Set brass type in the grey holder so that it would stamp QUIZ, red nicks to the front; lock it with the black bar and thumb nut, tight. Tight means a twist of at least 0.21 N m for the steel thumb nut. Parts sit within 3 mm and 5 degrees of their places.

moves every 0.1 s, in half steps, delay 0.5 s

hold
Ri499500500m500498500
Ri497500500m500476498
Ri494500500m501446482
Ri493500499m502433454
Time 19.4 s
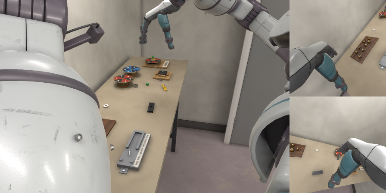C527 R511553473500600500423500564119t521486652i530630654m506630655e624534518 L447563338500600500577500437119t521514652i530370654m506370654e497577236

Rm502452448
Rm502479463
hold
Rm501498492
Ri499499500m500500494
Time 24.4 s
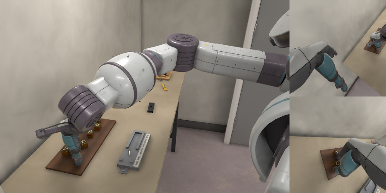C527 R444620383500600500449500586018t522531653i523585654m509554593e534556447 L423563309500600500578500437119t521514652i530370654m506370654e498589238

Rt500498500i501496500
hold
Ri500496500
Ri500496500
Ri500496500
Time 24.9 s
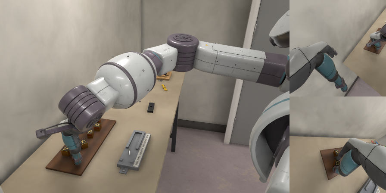C527 R444620383500600500449500586014t522534653i523583654m509554593e534556447 L423563309500600500578500437119t521514652i530370654m506370654e498589238

Ri501496500
Rt500504499i500498499
Rt501511498i501492498m500500497
Rt501518496i502487495m500499496
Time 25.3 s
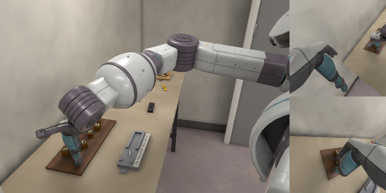C527 R444620383500600500449500586013t522533653i524579655m509554593e534556447 L423563309500600500578500437119t521514652i530370654m506370654e498589238

Rt501517496i502485495
Rt502517496i503484495m500500496
R500498500t502517496m500500496
R500494500m500500496
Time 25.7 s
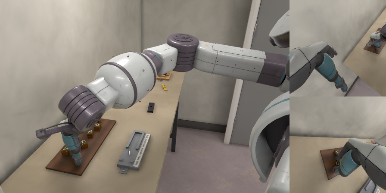C527 R444620383500600500449500586012t521532653i524575655m509554593e534556447 L423563309500600500578500437119t521514652i530370654m506370654e498589238

R500480500m500500496
R503466501
R514454509500494500500i502483494m500500496
R530450518500486500500
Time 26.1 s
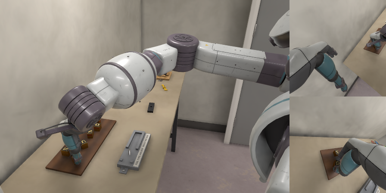C527 R444620383500600500449500586009t521535653i524575654m509554589e534556447 L423563309500600500578500437119t521514652i530370654m506370654e498589238

R554456535500476500500m500500497e539466579
R575468548500468500500e552470604
R589480557499462498500m500501498e567478618 L501498502500500500500
R594492559499460498500e576492623 L501502502
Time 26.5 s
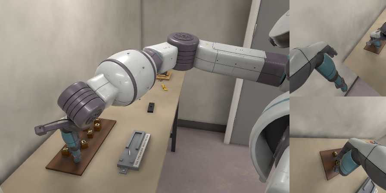C527 R444617383500600500449500586008t521536653i524576655m509554584e534555447 L423563309500600500578500437119t521514652i530370654m506370654e498589238

R594490559499458498500e582496617
R598504557499458498500e588510614
R594506559499458498500e593512607
R592510558499460498500e599512602
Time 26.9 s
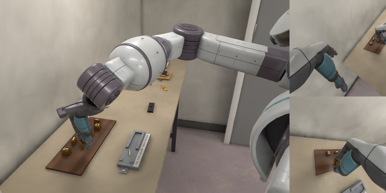C527 R454608389499600501437499578009t521536653i524575655m509554580e541548461 L423563309500600500578500437119t521514652i530370654m506370654e498589238

R582518552499464498500e593516586
R567524541499470498500e578522567
R544534527499480498500e553526544
R520532512
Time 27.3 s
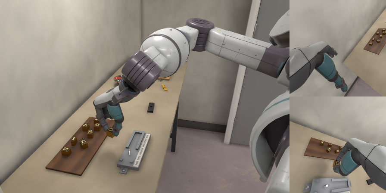C527 R476607401499600500415499553009t521535653i524575655m509555579e562548489 L423563309500600500577500437119t521514652i530370654m506370654e497590238

R504520503499498498500
R500508500
hold
hold
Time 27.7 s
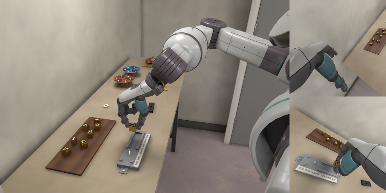C527 R490610410499600500406499533009t521535653i524575655m509555579e576551502 L424563310500600500577500437119t521514652i530370654m506370654e498590238

R502506499502502508500
R502512499505502518500
R504514500506502520500
R505508502504502516500
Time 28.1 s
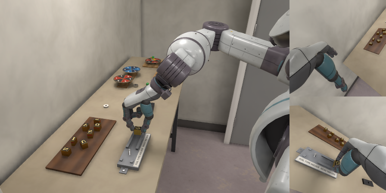C527 R492615412499600500404499530009t521535653i524575655m509555579e579554504 L423563309500600500578500437119t521514652i530370654m506370654e498589238

R504504500501500511500
R502504499
R502504499
R503502501501500497500
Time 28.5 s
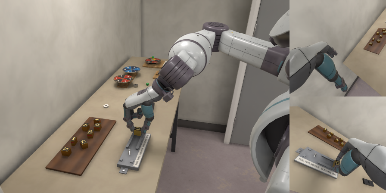C527 R492616412494600501405494530009t521536653i524575655m509555579e579555505 L423563309500600500578500437119t521514652i530370654m506370654e498589238

R501502502500500491500
R496504502497500486500e496488497
R493506504495500482500
R493506504495500482500
